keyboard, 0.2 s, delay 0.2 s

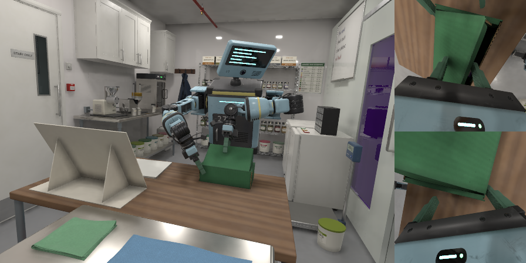R 34 368 1112, 50 86 5, 12 -1 -99, 110. L 155 292 1147, -11 92 -38, 27 39 88, 55. Base. Camera 1280, 1 17 99, 100 -4 0

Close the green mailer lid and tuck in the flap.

L> d3 f5 w7 i5 l2 z15
